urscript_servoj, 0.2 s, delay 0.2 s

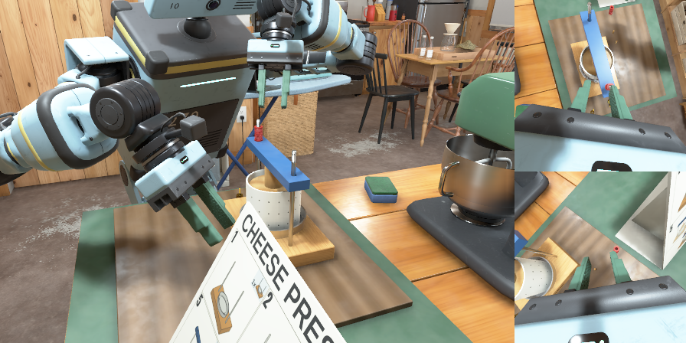R joints 105 52 -56 91 -101 74 2, 656 -299 168, 52 33 -79, 52 -85 -1, 36. L joints 128 16 -65 106 84 -92 -137, 471 -37 269, 34 -36 -87, -73 -68 0, 34. Torso joints 356. Base. Camera 1060 -555 476, -71 57 -42, 63 78 0
servoj([1.8325, 0.9156, -0.9697, 1.5855, -1.7602, 1.2849, 0.0420]) # right
rq_move(172) # right
servoj([2.2411, 0.2819, -1.1430, 1.8534, 1.4684, -1.6107, -2.3919]) # left
rq_move(175) # left
set_torso([0.356])
set_base([0.000, 0.000, 0.0000])

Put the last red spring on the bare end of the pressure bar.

servoj([1.7475, 0.8404, -1.0276, 1.4856, -1.9684, 1.1605, 0.2236]) # right
servoj([2.2047, 0.4567, -1.0823, 1.7926, 1.5048, -1.6182, -2.6296]) # left
set_base([0.000, 0.000, -0.0001])
